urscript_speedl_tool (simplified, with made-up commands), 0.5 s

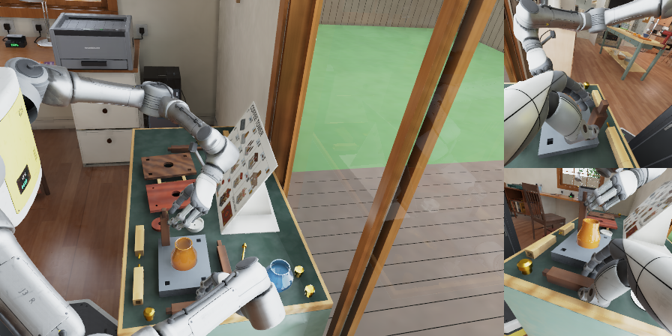R -49 844 594, -48 87 3, -21 -15 97, 18, tips 16 34 134, 25 68 135, 6 68 135, -11 43 69. L -157 736 797, -70 69 -18, -26 -1 97, 36, tips 14 -24 134, 26 -76 136, 8 -77 135, -11 -45 64. Base. Camera 866, 5 57 82, 100 -9 0

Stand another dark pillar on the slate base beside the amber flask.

right: speedl(in_tool([0.022, 0.010, -0.039, -0.06, -0.12, -0.24]), a=5)
right: rq_move(247)
right: set_thumb([0.001, 0.007, -0.003])
right: set_index([0.000, -0.006, -0.002])
right: set_middle([0.001, -0.005, -0.002])
right: set_ring([0.000, 0.001, -0.011])
left: speedl(in_tool([-0.047, 0.237, -0.045, 0.29, 0.05, -1.07]), a=5)
left: rq_move(153)
left: set_thumb([0.000, 0.000, 0.000])
left: set_index([0.000, 0.000, 0.000])
left: set_middle([0.000, 0.000, 0.000])
left: set_ring([0.000, 0.001, 0.006])
set_base([0.000, 0.000, 0.000])
